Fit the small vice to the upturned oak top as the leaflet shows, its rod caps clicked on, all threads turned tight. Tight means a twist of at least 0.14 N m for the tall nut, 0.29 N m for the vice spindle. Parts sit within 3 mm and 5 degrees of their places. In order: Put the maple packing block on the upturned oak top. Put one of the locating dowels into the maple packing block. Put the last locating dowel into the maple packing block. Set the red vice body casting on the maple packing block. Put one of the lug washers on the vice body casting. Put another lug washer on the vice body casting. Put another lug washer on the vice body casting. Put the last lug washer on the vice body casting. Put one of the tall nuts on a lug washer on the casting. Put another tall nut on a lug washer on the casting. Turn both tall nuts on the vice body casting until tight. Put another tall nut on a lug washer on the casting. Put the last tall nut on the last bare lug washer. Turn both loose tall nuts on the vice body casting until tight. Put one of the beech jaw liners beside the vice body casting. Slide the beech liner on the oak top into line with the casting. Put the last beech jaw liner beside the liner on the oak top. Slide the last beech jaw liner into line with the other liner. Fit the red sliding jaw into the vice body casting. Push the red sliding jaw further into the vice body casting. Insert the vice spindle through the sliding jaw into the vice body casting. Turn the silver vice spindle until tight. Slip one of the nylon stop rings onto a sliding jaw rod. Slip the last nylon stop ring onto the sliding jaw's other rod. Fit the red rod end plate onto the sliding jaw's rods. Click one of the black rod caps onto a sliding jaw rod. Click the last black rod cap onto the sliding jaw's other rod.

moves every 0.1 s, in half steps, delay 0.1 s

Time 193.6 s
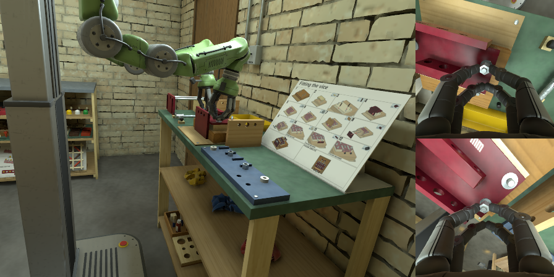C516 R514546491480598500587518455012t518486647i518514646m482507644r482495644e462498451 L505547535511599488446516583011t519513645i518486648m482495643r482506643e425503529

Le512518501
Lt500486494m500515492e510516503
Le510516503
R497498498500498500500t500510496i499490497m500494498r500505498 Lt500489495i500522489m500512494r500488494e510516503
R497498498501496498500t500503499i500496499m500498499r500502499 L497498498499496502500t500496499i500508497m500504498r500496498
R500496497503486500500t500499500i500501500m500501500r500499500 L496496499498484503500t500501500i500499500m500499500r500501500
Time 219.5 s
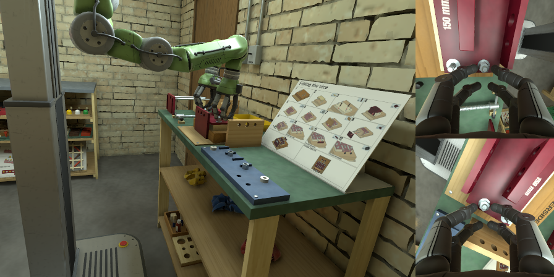C516 R520546492495599511541492591023t519480647i518519646m482514645r482487644e457495447 L500546535484598490420481443023t519519646i518480647m482484646r482516646e433488529

R499510514515396476500r500495502 L486510489512394511500m500497501r500503501
R500508510506434485500m500503501r500497501 L490510493506432505500m500498500
R498504503502474494500r500498501 L497504498502474501500
Lr500501500
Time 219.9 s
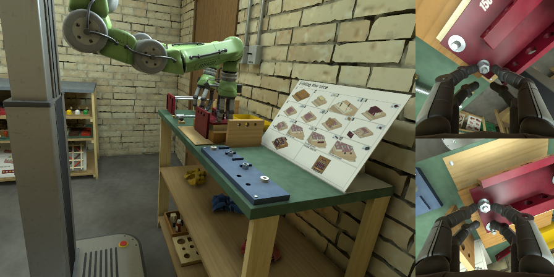C516 R521547494499599516491484598022t519481647i518519646m482518646r482482646e455496446 L498547534485598487459482410023t519519647i518481647m482482647r482518647e431486529

hold
R500498497m500501500
Lr500501500
R498498499i500501500
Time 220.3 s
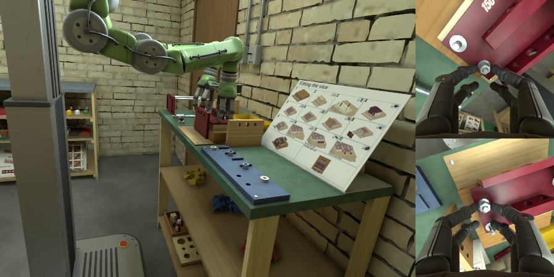C516 R521547494499599517490483598022t519481647i518519646m482519646r482481646e454496446 L498547534484598487460482410023t519519647i518481647m482481646r482518646e431486529

hold
R498498499500502500500t500506500i500496500m500495500r500505500 Lt500495500i500505500m500505500r500496500
R498498499500504500500 L497498500501502498500
R498500499500506500500t500506500 L497498500501506498500t500495500i500505500r500495500
R497500498500508500500t500502500i500501500m500495500r500505500 L498498499500508500500t499500500i500506500m500505500r500495500
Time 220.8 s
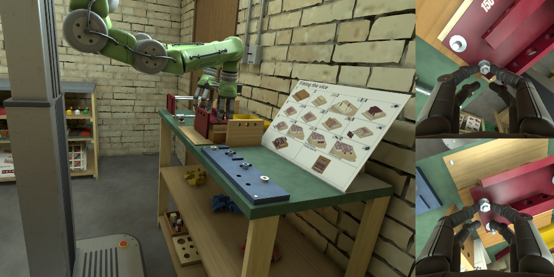C516 R521547494499599517492483598016t519485647i518517647m482515646r482485647e454496446 L498547534485598487458482411016t519515647i518484647m482485647r482516646e431486529

R497500498499510502500t500506498i500493498m500494498r500506498 L500500500498510499500t500495498i500508497m500506498r500494498
R497500498500514503500t500514494i500481492m500483492r500517492 L499500502498514499500t500486494i500521491m500518492r500483492
R496500495497538508500t500520489i500470485m500475485r500526485e506496502 L502500504497538498500t500478489i500531482m500527484r500473484
R496500489490574517500t500519490i500474487m500481489r500519489 L505500506492574497500i500530483m500522487r500478487
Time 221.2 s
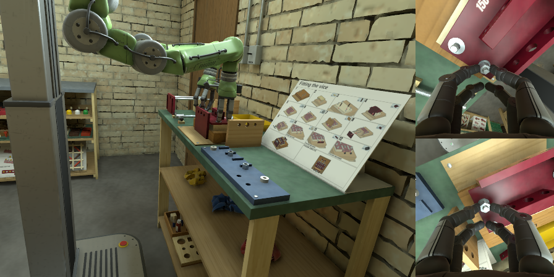C516 R521548494499599516502484599012t519487647i518515646m482506643r482494643e454497446 L498547534484598488449481416013t519514646i518485647m482494643r482506643e432486529

R495500486482598524500t500518492i500474488m500484492r500516492 L510500507488598489500t500479490i500530484m500519490r500481490
R494498488478606526500t500517492m500485493r500515493 L510502507486606479500t500480491i500529485m500517491r500483491
R490496490473606522500i500475489 L509500504486608472500t500481491i500528486
R487496490467608521500i500477490e534478525 L510500503488608466500r500483491
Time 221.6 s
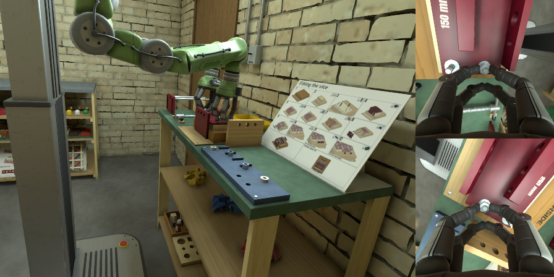C516 R519548491490599506567502574011t518487647i518514645m482506643r482495643e458496448 L501548536487599491406485470012t519513646i518486647m482495643r482505643e433490529

R486494492468608516500t500518492i500479491m500486493r500514493 L511498498492608464500t500483492i500527487m500516492r500484492
R484494495473608510500t500517492i500481492m500488494r500512494 L511496496496608462500t500484493i500526488m500515493r500485493
R482494497479608504500t500516493i500483494m500489495r500511495 L512496491501608466500i500526487
R481496498483606502500i500485494m500490495r500510495 L510494487503608472500t500485494m500514493r500486493
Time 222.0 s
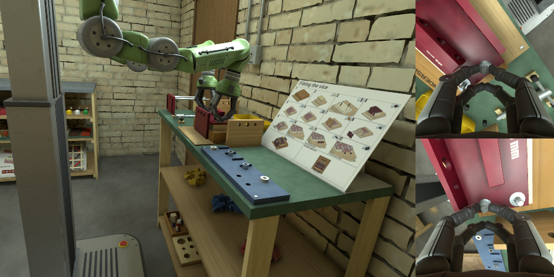C516 R516547490481598497598519492011t518486647i518513645m482506643r482495643e462495452 L504548536507599488418512556011t519512646i518485648m482495643r482506643e425502529

R486496499489582502500t500516493i500485495m500490496r500509496 L507496488506584482500t500486494i500525487m500513493r500487493
R493498500494542501500t500515493i500486495m500491496 L502498491504544491500t500487495i500524488r500488494
R496498499500512500500m500492496r500508496 L499498494t500488495i500523488m500512494
Rt500514493i500488496m500492496 Lm500511494r500489494
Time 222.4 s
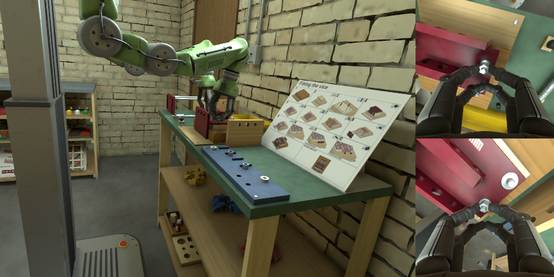C516 R514547490480598499588518455011t518486648i518513645m482506643r482495643e461498451 L505547535511599488446516583011t519512646i518485648m482495643r482506643e425505529

Rm500492497r500507497 Li500522489m500511495r500489495
Rm500493497 Lt500489496
R500498497502498501500t500507497i500494498m500496498r500504498 L497498498497496500500t500494498i500512495m500505497r500495497
R500496497502494501500t500500501i500499500m500500499r500501500 L497498498497492500500t500500499i500501500m500501500r500499500
R502494497504468501500t500499500i500501500m500501500r500499500 L494494501497468508500t500501500i500499500m500499500r500501500
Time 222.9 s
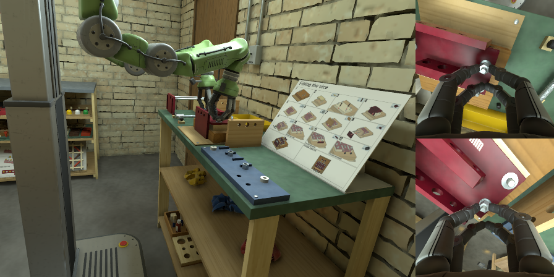C516 R515547490480598500588518457013t518485648i518514645m482507644r482494644e462498451 L505547535511599488445516582013t519513646i518484648m482494644r482506644e425504529

R510488497509426502500t500499500i500502500m500501500r500498500e506488505 L491490506494426515500t500501500i500498500m500499500r500501500e510484503
R514488498516398499500t500498499i500502500m500502500r500498500 L488490506494396525500t500501500i500498500m500498500r500502500
R514494501521390496500t500497500i500502500m500503500r500497500 L486494505498388533500t500501500i500497500m500497500r500502500
R512500501527386490500t500496499i500505500m500507501r500492501 L486496502504386538500t500504499i500496499m500492501r500507501
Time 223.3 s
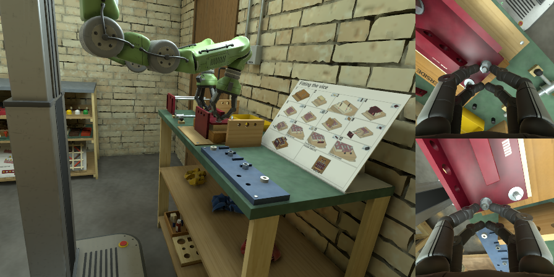C516 R517545490482598497596518521018t518482647i518516646m482509644r482492644e463495452 L503546536502599489405505530018t518515646i518482648m482492644r482509644e428498529

R510502503532386484500i500504501m500508502r500491502 L484498501510386540500t500504500i500498499m500491502r500508502
R508500506533388479500t500499499i500502501m500508502r500492502 L484496495513386537500m500492502r500508502
R506498509531388475500i500500501m500505502r500495502 L483494492514386528500m500495502r500506502e520458500
R503502512525388474500m500503501r500497501 L484498491513386520500m500497501
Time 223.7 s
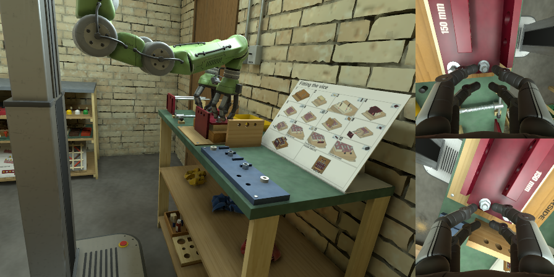C516 R520546492492599508558498581024t518480647i518520646m482517645r482484646e459497449 L500546536485598491411482459023t518519646i518480647m482484646r482516646e433489529

R501506516518388473500m500502501 L484506488513386512500
R499510512510412480500 L487510490510410507500
R498510506504456491500r500499500 L494510495505454504500m500499500r500501500
R499508502 L498508499
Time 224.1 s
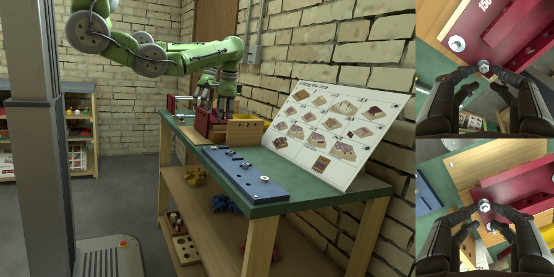C516 R520547494499599516490484598023t518480647i518519647m482519647r482481646e455499446 L498547534484598487462482409023t518519646i518480647m482482647r482518647e431484529

Re495470496
Re494470498 L500504497
hold
hold
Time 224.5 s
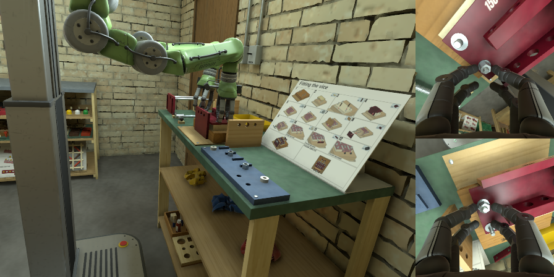C516 R520548495499599517490483598023t518480647i518519647m482519647r482481646e455497446 L498548534484598487462482409023t518519646i518481647m482481647r482518646e431484529

Lr500502501
Lr500503501
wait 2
R500498497501498498500 Lr500503501
R500498497501496498500 L501504496500500497500
Lr500504501
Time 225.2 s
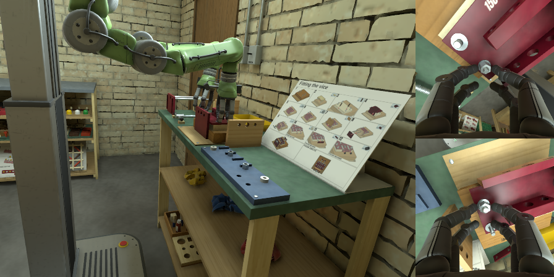C516 R521548495500599517489483598023t518480647i518519647m482519647r482481646e454497446 L498548534484598487462482409023t518519646i518481647m482481647r482518647e431484529

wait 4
Lr500505501
R500500497
hold
hold
hold
Rt500505500i500495500m500495500r500505500 Lt500496500i500504500m500505500r500496500
hold
